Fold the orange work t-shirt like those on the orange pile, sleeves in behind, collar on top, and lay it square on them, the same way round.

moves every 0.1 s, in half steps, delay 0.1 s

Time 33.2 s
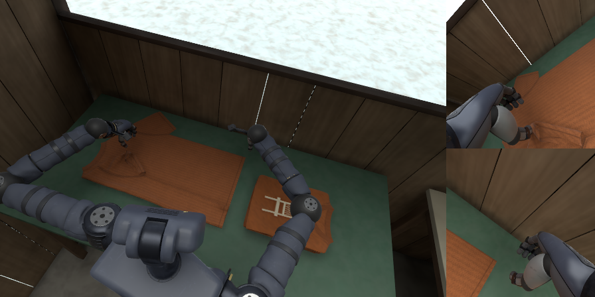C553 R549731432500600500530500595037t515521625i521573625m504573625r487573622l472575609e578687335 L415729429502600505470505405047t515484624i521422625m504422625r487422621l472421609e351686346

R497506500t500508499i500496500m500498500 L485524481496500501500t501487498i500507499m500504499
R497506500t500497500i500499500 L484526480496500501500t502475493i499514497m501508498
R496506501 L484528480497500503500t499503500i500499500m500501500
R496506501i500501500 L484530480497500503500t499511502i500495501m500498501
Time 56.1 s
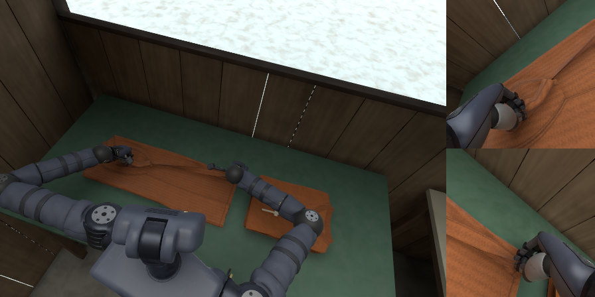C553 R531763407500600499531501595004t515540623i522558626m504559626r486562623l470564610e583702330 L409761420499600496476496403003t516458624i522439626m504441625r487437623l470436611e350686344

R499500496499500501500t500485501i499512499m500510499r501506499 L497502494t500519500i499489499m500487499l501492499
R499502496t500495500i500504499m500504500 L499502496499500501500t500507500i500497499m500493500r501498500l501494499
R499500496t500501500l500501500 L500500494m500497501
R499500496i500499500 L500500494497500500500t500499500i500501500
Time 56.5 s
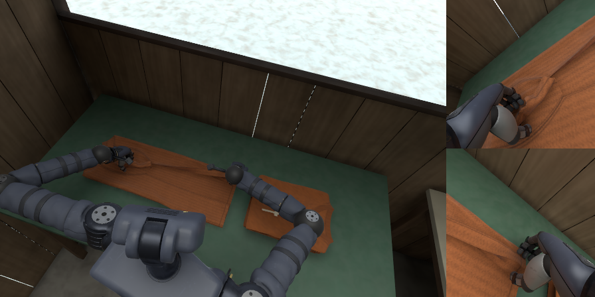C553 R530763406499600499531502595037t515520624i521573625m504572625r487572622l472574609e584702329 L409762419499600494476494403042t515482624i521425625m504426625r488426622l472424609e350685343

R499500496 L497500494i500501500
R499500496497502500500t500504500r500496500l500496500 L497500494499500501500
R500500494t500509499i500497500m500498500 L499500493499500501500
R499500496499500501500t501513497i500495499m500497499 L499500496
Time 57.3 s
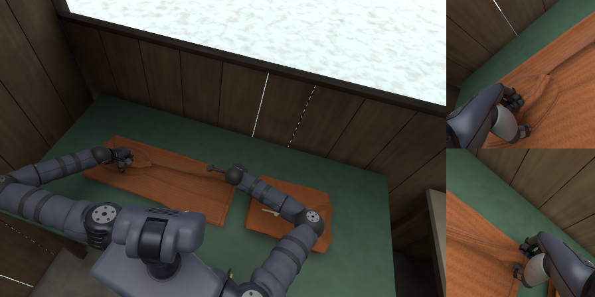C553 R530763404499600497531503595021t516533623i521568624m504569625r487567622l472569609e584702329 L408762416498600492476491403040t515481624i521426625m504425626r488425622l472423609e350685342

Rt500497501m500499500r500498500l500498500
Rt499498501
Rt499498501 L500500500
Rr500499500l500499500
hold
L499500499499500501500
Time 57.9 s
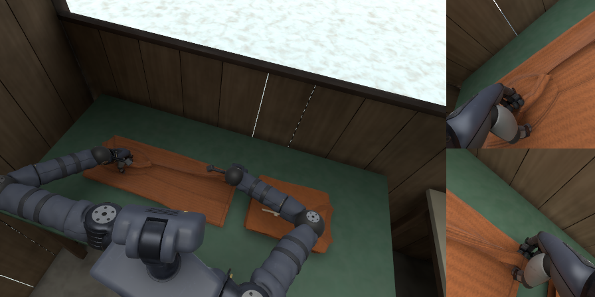C553 R530763404499600497531503595025t515528624i521569625m504568625r487564622l472566609e584702329 L408762416498600492476491403040t515481624i521426625m504425626r488425622l472423609e350685342

R499500499497500500500l501499500
L497500497
R499498496 L497500494497500500500
R499498496499500501500t500499500 L496500493
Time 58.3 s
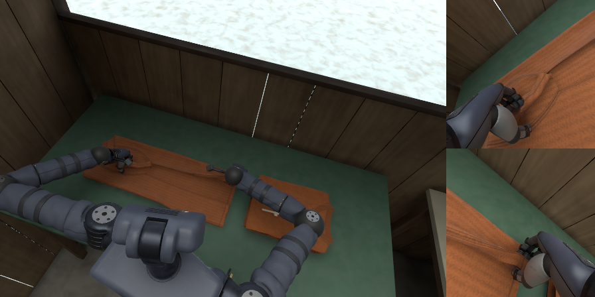C553 R530763404499600496531504595025t515528624i521569625m504568625r487564622l473565609e584702329 L408762415497600491476490403040t515481624i521426625m504425626r488425622l472423609e350685342

R499498496t500493500i500503500m500504500r500509500l500509500 L496498493497500500500
R499498496497500500500 L495498491496500501500
R499498493t500495500 L495498491
R499498493 L496500490496500501500
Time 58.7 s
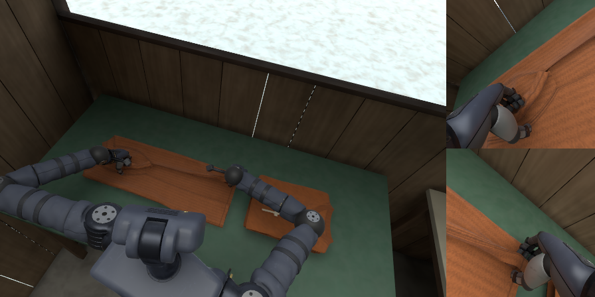C553 R529763402498600494531506595034t515522624i521571625m504572625r487571622l473573610e584702329 L407762414497599488476488404040t515481624i521426625m504425626r488425622l472423609e349684341

R498498491499500501500 L495500488
R498498491 L493498487496500501500
R496498490497500500500 L492498486
R496500487 L494500484496500501500
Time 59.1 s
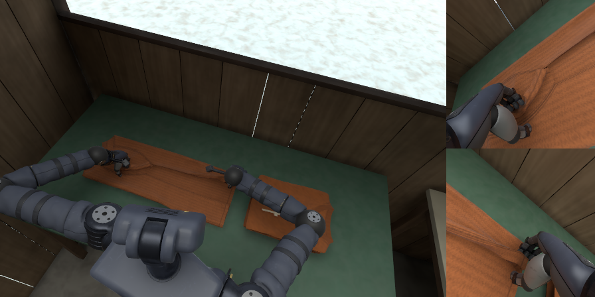C553 R529762401498600493531507595035t515522624i521572625m504572625r487573622l473574609e585701329 L405761411496599485476485404040t515481624i521426625m504425626r488425622l472423609e349683340

R495500486 L492500483496500501500
R496500484 L492500483496498501500
R497500481 L492500480496498501500e498500486
R494500479 L491498478496498501500e497502481
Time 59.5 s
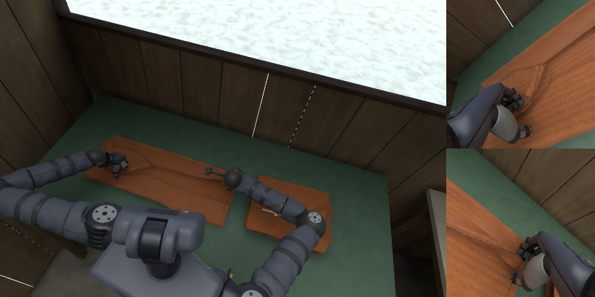C553 R528762397498600493531508595035t515522624i521572625m504572625r487573622l473574609e585701328 L404761407496598483477482404040t515481624i521426625m504425626r488425622l472423609e349682337

R491500478 L490498477496498501500
R491500478 L490500477494500503500
R494500479 L491500478493500501500
R494500479 L492498480
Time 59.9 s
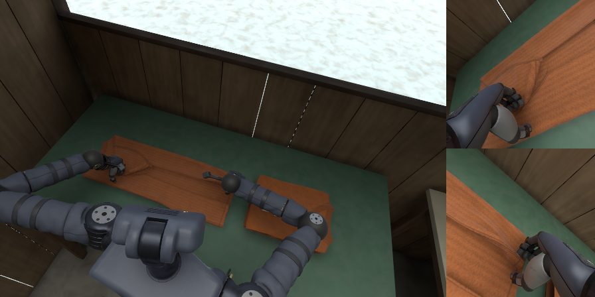C553 R526762393498600493531507595035t515522624i521572625m504572625r487573622l473574609e586701327 L401761402494598479478478405040t515481624i521426625m504425626r488425622l472423609e348682333

R492498477 L492496480496500501500
R494494479 L491494481494500503500
R495492480 L492490486
R494488481 L495486491497500500500
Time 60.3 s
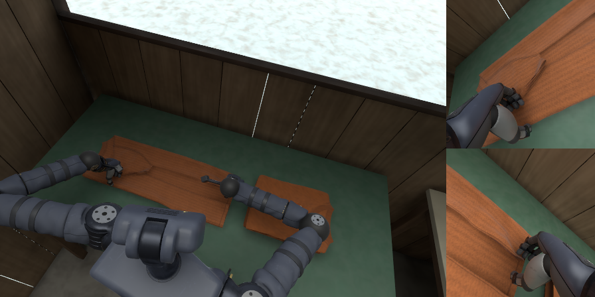C553 R525762388498600493531507595035t515522624i521572625m504572625r487573622l473574609e587701326 L400760398494597475478475406040t515481624i521426625m504425626r488425622l472423609e348680330

R494476484 L500476497
R493466487501500499500 L501466501
R495458488503500500500 L501460504501500499500
R495454491 L502456509
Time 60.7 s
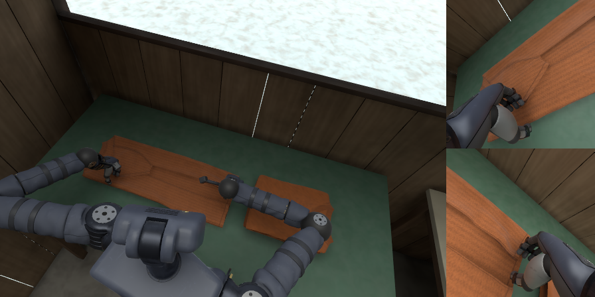C553 R523756385498600494531507595035t515522624i521572625m504572625r487573622l473574609e588699326 L399754398494597475478474406040t515481624i521426625m504426626r488425622l472423609e347679327

R497456494501500499500e503484500 L504456510503500500500
R496458496 L504458513503500500500
R496458496501500499500 L505460517504502499500
R496460496 L506460521506502497500
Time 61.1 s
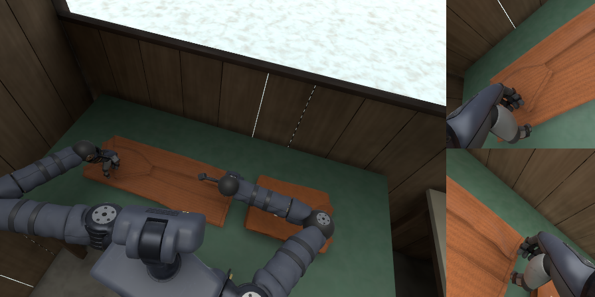C553 R523746384499600495531505595035t515522624i521572625m504572625r487573622l473574609e588695326 L400745400494597477478476405040t515481624i521426625m504426626r488425622l472423609e347679326

R496462496503500500500 L509462524507502499500
R497462497 L512464530507504499500
R497462500 L511466533507504499500
R497464500501498499500 L511466533509504498500e502514523
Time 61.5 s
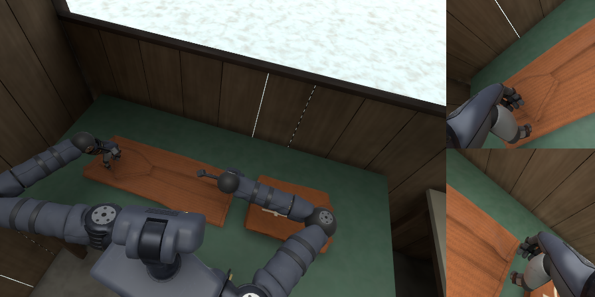C553 R522738383499600497531503595035t515522624i521572625m504572625r487573622l473574609e588690326 L402737406495598482475481405040t515481624i521426625m504426626r488425622l472423609e347680329

R499468499 L510468532509504498500
R497468497503500500500 L509470533509504498500
R496470498 L510472532507504499500
R497472500501500499500 L510474532507502499500
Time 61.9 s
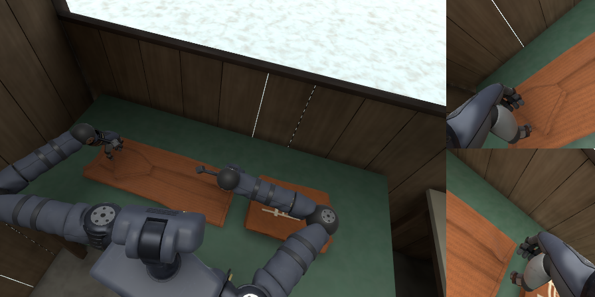C553 R521730383499600498531502595035t515522624i521572625m504572625r487573622l473574609e588685326 L405729415496599489472488405040t515481624i521426625m504426626r488425622l472423609e348683335

R499474501 L510476529506502497500
R497478500 L509480527506504497500
R499480499503500500500 L508482523506504497500
R500484500 L506484519504502499500
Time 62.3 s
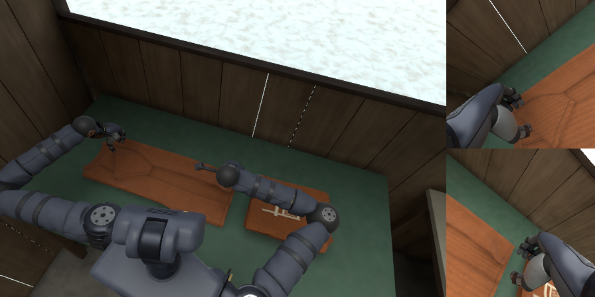C553 R521725383500600499531501595035t515522624i521572625m504572625r487573622l473574609e587683327 L406725420498600493470492405040t515481624i521426625m504426626r488425622l472423609e349684339

R500490500 L504490510
hold
hold
hold
L501500499
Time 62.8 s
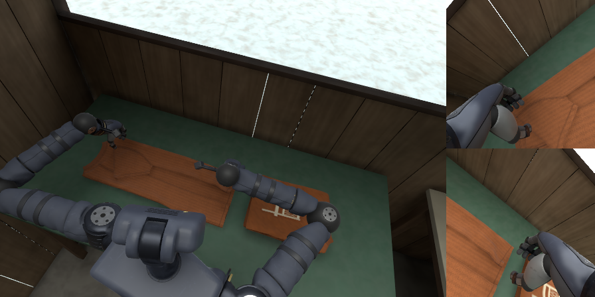C553 R520723383500600500531500595035t515522624i521572625m504572625r487573622l473574609e587681327 L407723422498600494469494405040t515481624i521426625m504426626r488425622l472423609e349684341

R500502497497502503500
R497506494496502504500
R496510493493504507500
R493512490488506511500e501500499
R491514487487508515500e503502497
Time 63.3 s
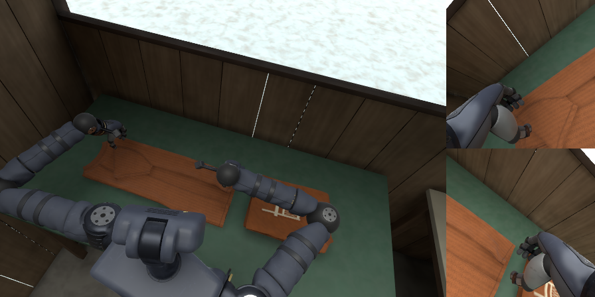C553 R520725382497600497532504595035t515522624i521572625m504572625r487573622l473574609e587682327 L407723422498600494469494405040t515481624i521426625m504426626r488425622l472423609e349684341

R488516484485510516500e501504499
R485518481481512518500e504506499
R482518478476514522500e500504500
R478516474475516526500e503508497
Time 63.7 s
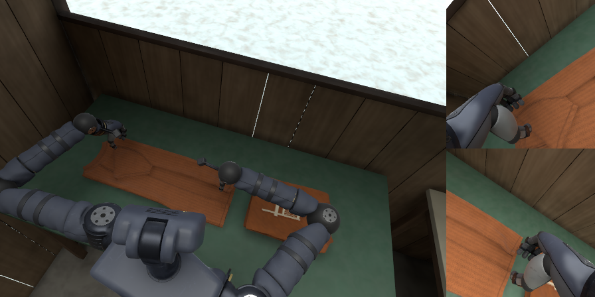C553 R517728378484598485538520590035t515522624i521572625m504572625r487573622l473574609e588683326 L407723422498600494469494405040t515481624i521426625m504426626r488425622l472423609e349684341

R476516471472518529500e504510496
R474512469469522528500e503508497
R473508468465526530500e503510497
R467502468462528532500e503512497
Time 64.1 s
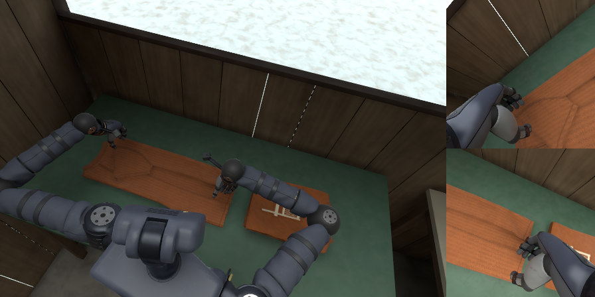C553 R511731371462587470543546578035t515522624i521572625m504572625r487573622l473574609e589685326 L407724422498600494469494405040t515481624i521426625m504426626r488425622l472423609e349684341

R465496467459530535500e504512496
R463488469456532535500e504512496
R463482472452534536500e507514493
R461474476448536537500e506516495 Le499504499
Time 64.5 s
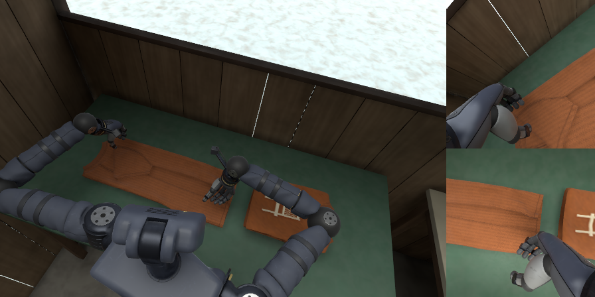C553 R502729364434562459542577549035t515522624i521572625m504572625r487573622l473574609e590687325 L407723422498600494469494405040t515481624i521426625m504426626r488425622l472423609e349684341

R462464483445538537500e506516495
R466454490441540536500e507516493
R472444499438540536500e507514493
R476440506433540537500e507516493 Le500498500
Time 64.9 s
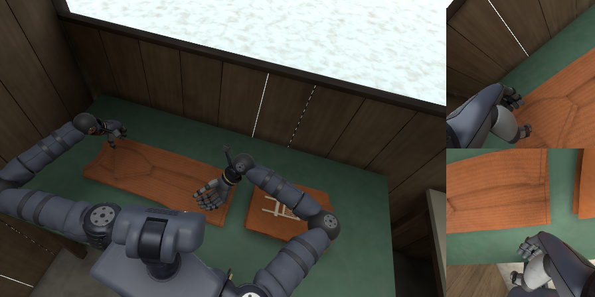C553 R493720360410523464525597502035t515522624i521572625m504572625r487573622l473574609e591690324 L407724422498600494469494405040t515481624i521426625m504426626r488425622l472423609e349685341

R481434518429540538500e506520492
R489430529426538538500e503518494 Le499490496
R498430540423536538500e505522493
R509428551422534539500e505520493
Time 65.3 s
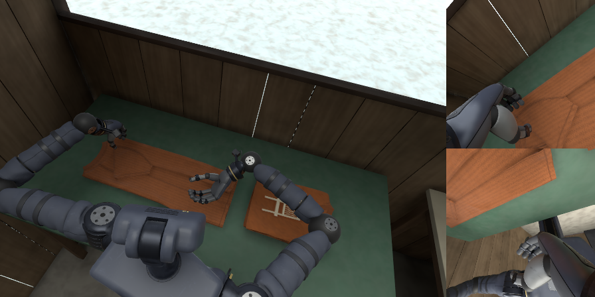C553 R488705365402484492491586449035t515522624i521572625m504572625r487573622l473574609e592694322 L407723422498600494469494405040t515481624i521426625m504426626r488425622l472423609e349683341

R520428566420534543500e505518493
R532428585419536548500e505526490
R543430615421546553500e500534494
R554442638434556553500
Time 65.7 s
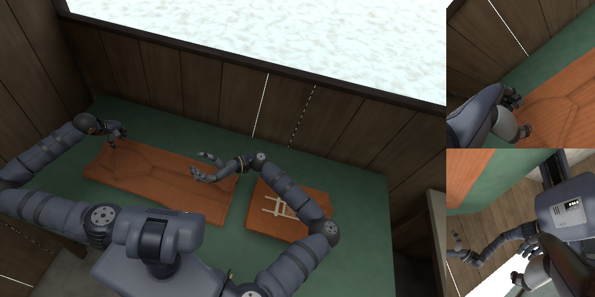C553 R492688381414462534453534419035t515522624i521572625m504572625r487573622l473574609e593698321 L407723422498600494469494405040t515481624i521426625m504426626r488425622l472423609e349684341

R559468644446562544500
R558488634452560533500
R552504621451554526500
R538516609447546519500
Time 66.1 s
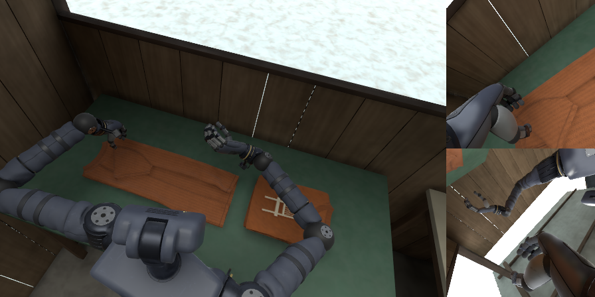C553 R506680413452465581420480444035t515522624i521572625m504572625r487573622l473574609e591706321 L407724422498600494469494405040t515481624i521426625m504426626r488425622l472423609e349684341

R520526598444538516500
R504530586440534515500
R493534572439530513500
R488538558440526509500
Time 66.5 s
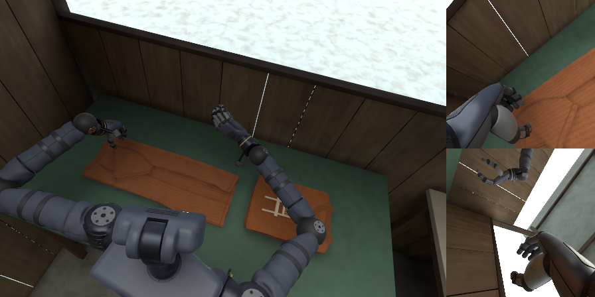C553 R513686435482500598413453484035t515522624i521572625m504572625r487573622l473574609e586706326 L407723422498600494469494405040t515481624i521426625m504426626r488425622l472423609e349684341

R485542543442524508500e467462535
R485544531444526508500e466472531
R482546519445524505500e465472530
R484544509447524505500e465466530
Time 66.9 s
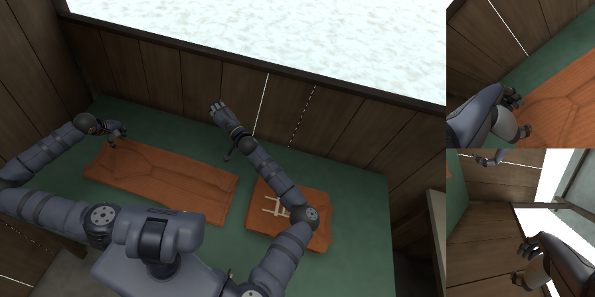C553 R511699446501547588419449528035t515522624i521572625m504572625r487573622l473574609e577697335 L407724422498600494469494405040t515481624i521426625m504426626r488425622l472423609e349684341

R487542498450524502500e466470526
R491538490453524500500e469472520
R491534484456524500500e469468520
R494534479459522500500e471470516
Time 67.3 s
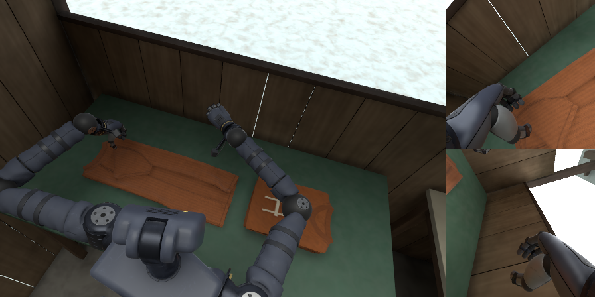C553 R509708445512573567426461555035t515522624i521572625m504572625r487573622l473574609e572692339 L407723422498600494469494405040t515481624i521426625m504426626r488425622l472423609e349684341

R498530474462522500500
R507526472463524501500
R520526471463526504500
R534524472463530510500e496486501
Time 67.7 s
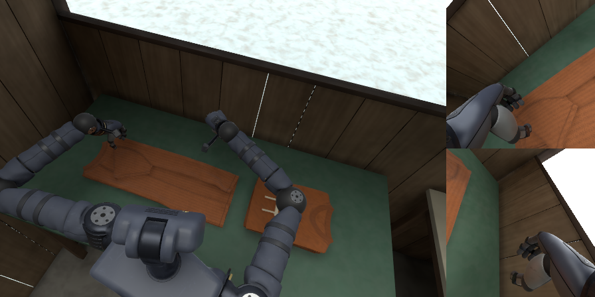C553 R509715439521589540438480576035t515522624i521572625m504572625r487573622l473574609e567687342 L407724422498600494469494405040t515481624i521426625m504426626r488425622l472423609e349684341

R553522475465534518500e512488495
R567520482471534524500e526498487 Le499506499
R567518487478530526500e530506483
R558516492485524522500e527510486
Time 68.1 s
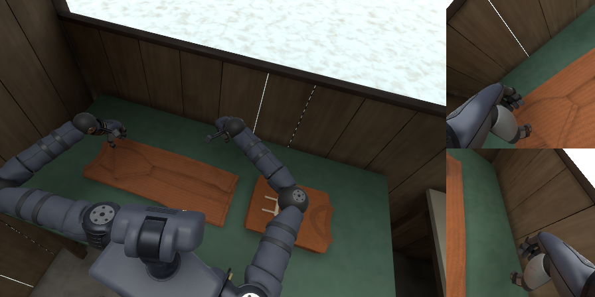C553 R519720432515598511460495592035t515522624i521572625m504572625r487573622l473574609e569685341 L407723422498600494469494405040t515481624i521426625m504426626r488425622l472423609e349683341

R544508495489518518500e523506487 Le500500500
R531506496492512512500e514502492
R521502497495508507500
R510500499
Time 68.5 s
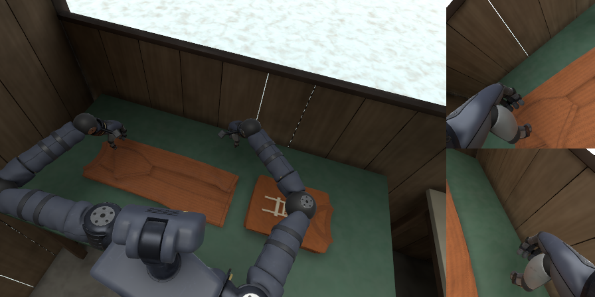C553 R529723430502600501474500597035t515522624i521572625m504572625r487573622l473574609e574687338 L407724422498600494469494405040t515481624i521426625m504426626r488425622l472423609e349684341

R504502499499502501500
hold
hold
L504500499501504499500t500498500i500502500m500502500r500502500l500502500
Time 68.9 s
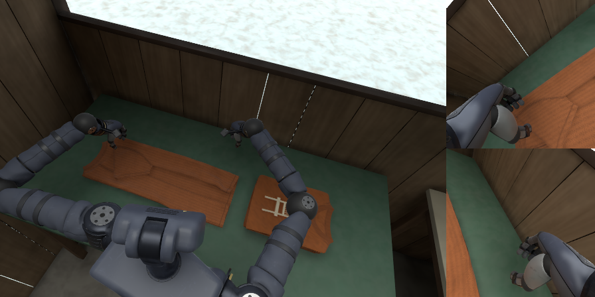C553 R530723430500600500476500597035t515522624i521572625m504572625r487573622l473574609e575687337 L407724422498600494469494405040t515481624i521426625m504426626r488425622l472423609e349684341

L511500498501510499500t500496500
L516500496500512500500t501486498i500507499m500504499
L517500498500514500500t500496500i500502500m500502500
L519502497500516500500t500502500i500499500m500501500
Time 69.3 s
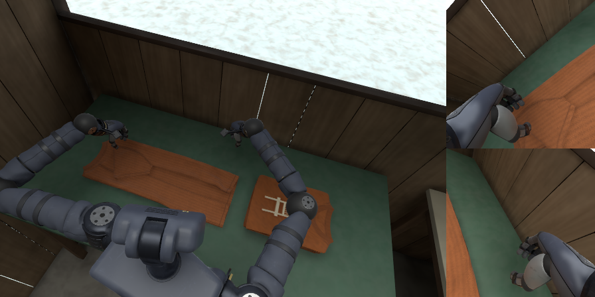C553 R530723430500600500476500597035t515522624i521572625m504572625r487573622l473574609e575687338 L409724422498600495464494407033t515476624i521429625m504428625r488427622l472425609e349684341

R500500500 L521502497500518500500m500499500
L523502495501520499500m500499500
L524500497503522500500
L527500494500522500500
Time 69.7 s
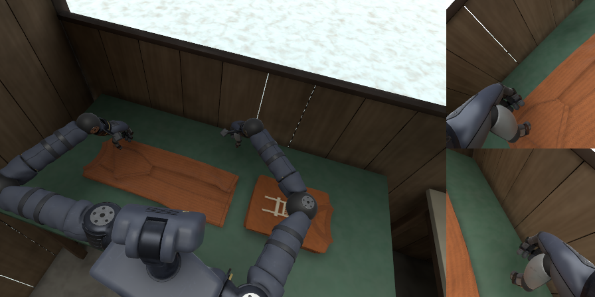C553 R530723430500600500476500597035t515522624i521572625m504572625r487573622l473574609e575687338 L414724421498600496452495413034t515477624i521428625m504428625r488427622l472425609e350684343

L530500494500524500500e504510516
L530502494500526500500e505510517
L531502496501528499500e506506519
L533502494501528499500e508508523
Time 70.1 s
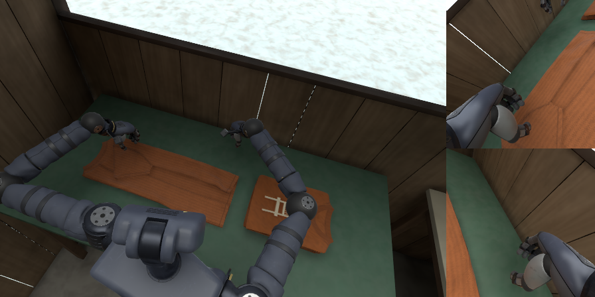C553 R530724430500600500476500597035t515522624i521572625m504572625r487573622l473574609e575688338 L420724420497600497436495423035t515478624i521428625m504428625r488427622l472425609e351686347

L534502493500528500500e509508524
L537502493500530500500
L538504494499532499500
L538502494500532497500
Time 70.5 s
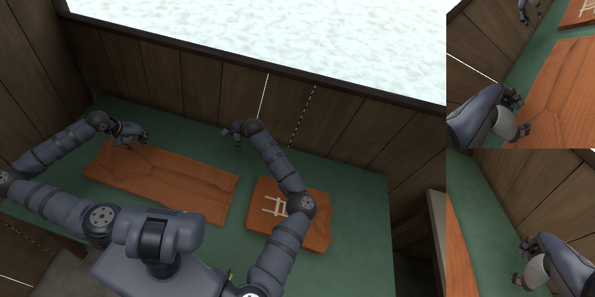C553 R530723430500600500476500597035t515522624i521572625m504572625r487573622l473574609e575687338 L427725419496600498421496439035t515478624i521428625m504428625r488427622l472425609e353687352

L540502493501534499500
L539502492501534499500
L540502493501534499500
L541502492500534500500
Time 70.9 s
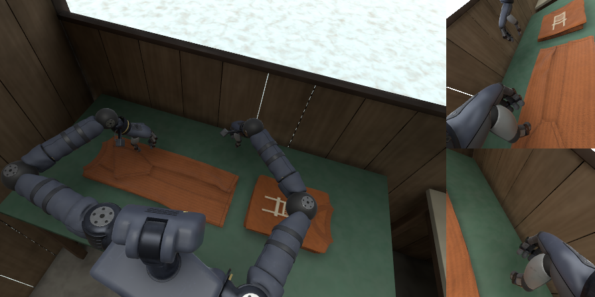C553 R530723430500600500476500597035t515522624i521572625m504572625r487573622l473574609e575687338 L436725417497600499408497461035t515478624i521428625m504428625r488427622l472425609e356688359

L541502492499534499500
L541502495499534499500
L543504493501536499500
L541504492501536499500
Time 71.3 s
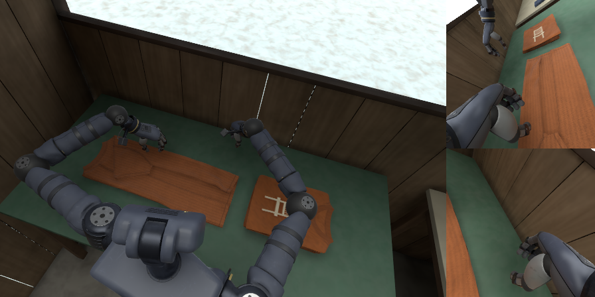C553 R530723430500600500476500597035t515522624i521572625m504572625r487573622l473574609e575687338 L445726416497600499401497486035t515478624i521428625m504428625r488427622l472425609e361690367

L540502493499534499500
L540502493499534499500
L540502493500534500500
L538502494500532500500
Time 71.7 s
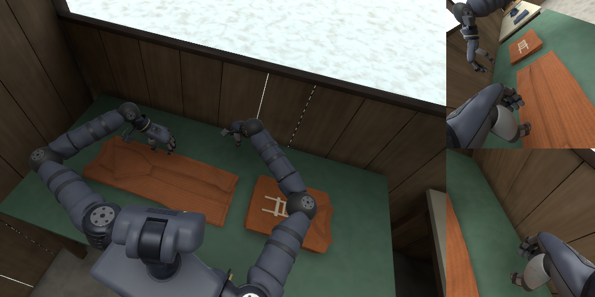C553 R530723430500600500476500597035t515522624i521572625m504572625r487573622l473574609e575687338 L454727414499600500401499513035t515478624i521428625m504428625r488427622l472425609e368692376

L537502493499530499500
L537502493500530497500
L536502494501530499500
L533502494500530500500
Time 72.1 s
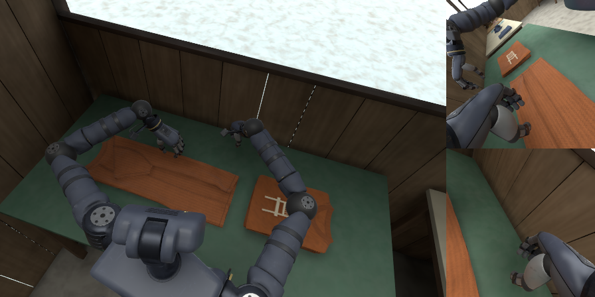C553 R530723430500600500476500597035t515522624i521572625m504572625r487573622l473574609e575687338 L462727413499600500407499536035t515478624i521428625m504428625r488427622l472425609e376694384

L533502494500528500500e540502529
L531500496500526500500e537498526
L530500494499524499500
L527502494499522499500
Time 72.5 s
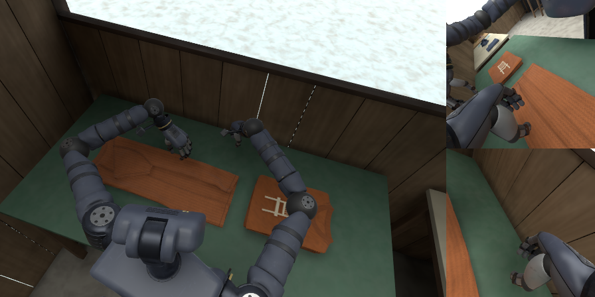C553 R530723430500600500476500597035t515522624i521572625m504572625r487573622l473574609e575687338 L469728412500600500417499555035t515478624i521428625m504428625r488427622l472425609e385695390

L524502497500522500500
L523502495500520500500
L523500495500518500500
L519500497500516500500
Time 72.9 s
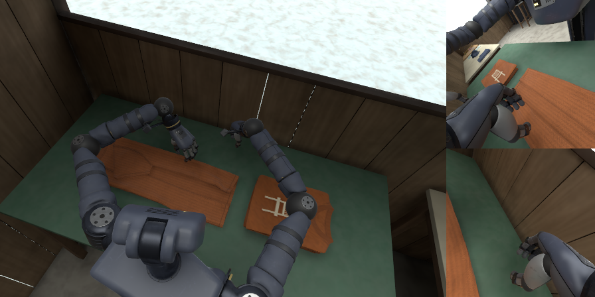C553 R530723430500600500476500597035t515522624i521572625m504572625r487573622l473574609e575687338 L475728411500600500427500568035t515478624i521428625m504428625r488427622l472425609e392696394

L517500498500516500500
L514502498500514500500
L513502496500510500500
L509500498
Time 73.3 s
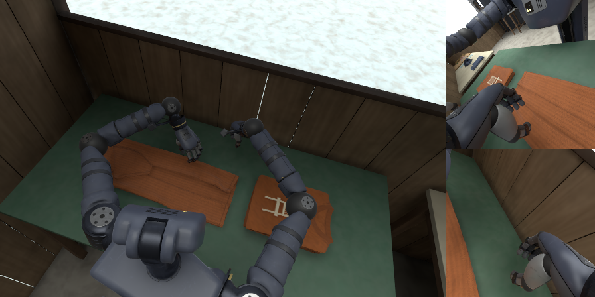C553 R530723430500600500476500597035t515522624i521572625m504572625r487573622l473574609e575687338 L479728410500600500436500576035t515478624i521428625m504428625r488427622l472425609e398697397

L503500500500502500500
hold
hold
B499500500
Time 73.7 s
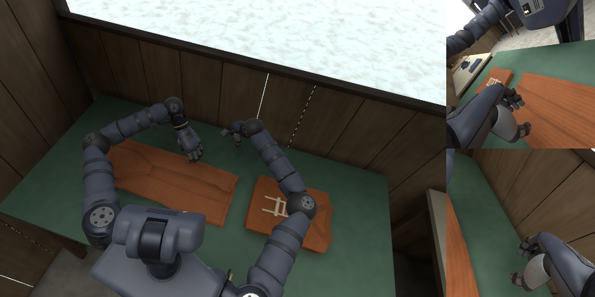C553 R530723430500600500476500597035t515522624i521572625m504572625r487573622l473574609e575687338 L480728410500600500438500578035t515478624i521428625m504428625r488427622l472425609e400697397

B491500500
B477500500
B462500500
B451500500
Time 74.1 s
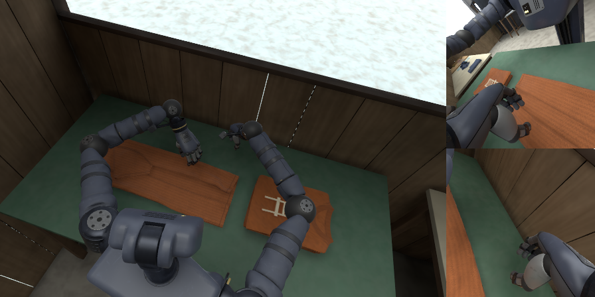C553 R528725426499600499476501597035t515522624i521572625m504572625r487573622l473574609e573687334 L477729406500600499438501578035t515478624i521428625m504428625r488427622l472425609e398697393

B447500500
B449500501
B458500501
B472500500
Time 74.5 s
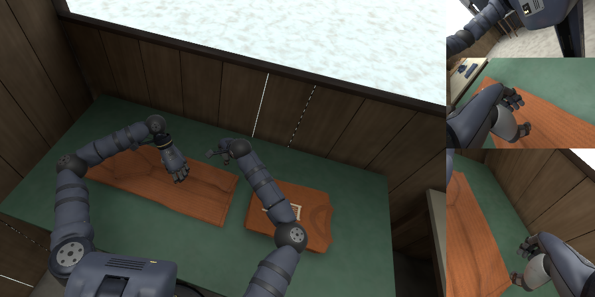C553 R516722404500600500476500597035t515522624i521572625m504572625r487573622l473574609e563687314 L466728384500600500437500578035t515478624i521428625m504428625r488427622l472425609e387697374

R504506507500500500500 B489500500
B499500506
B502500518
R500502503 B501500531
